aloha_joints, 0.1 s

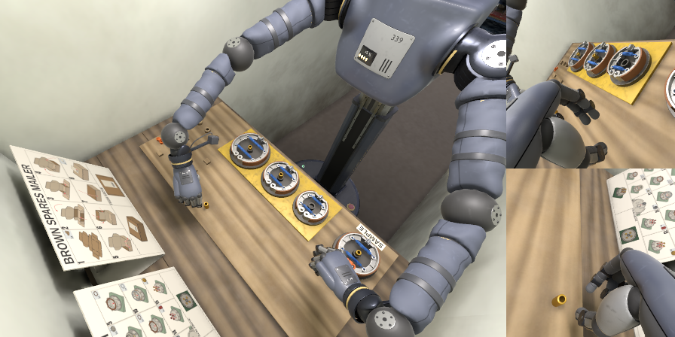R joints 70 16 -87 34 116 -52 -64, 689 -125 86, -1 0 -100, 42 91 0, 12, tips 15 28 124, 15 66 125, 7 43 74, -10 41 65, -21 39 59. L joints 55 33 -41 46 98 -103 -113, 565 273 143, 1 -24 -97, 44 87 -21, 31, tips 15 -24 124, 24 -70 125, 7 -70 126, -10 -40 66, -22 -39 60. Torso joints 786. Base. Camera 806 239 800, -39 -40 -83, -75 66 3
[0.961, 0.575, -0.712, 0.801, 1.714, -1.792, -1.968, 0.33, 0.015, -0.024, 0.124, 0.024, -0.070, 0.125, 0.007, -0.070, 0.126, -0.010, -0.040, 0.066, -0.022, -0.039, 0.060, 1.220, 0.287, -1.512, 0.587, 2.019, -0.900, -1.119, 0.12, 0.015, 0.028, 0.124, 0.015, 0.066, 0.125, 0.007, 0.043, 0.074, -0.010, 0.041, 0.065, -0.021, 0.039, 0.059, 0.786, 0.000, 0.000, 0.000]

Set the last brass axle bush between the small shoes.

[0.962, 0.574, -0.712, 0.800, 1.714, -1.793, -1.969, 0.33, 0.016, -0.023, 0.124, 0.024, -0.069, 0.125, 0.007, -0.070, 0.126, -0.010, -0.040, 0.065, -0.021, -0.039, 0.060, 1.215, 0.276, -1.511, 0.566, 2.022, -0.895, -1.136, 0.13, 0.015, 0.028, 0.124, 0.015, 0.066, 0.125, 0.006, 0.043, 0.073, -0.010, 0.041, 0.066, -0.022, 0.039, 0.059, 0.786, 0.000, 0.000, 0.000]
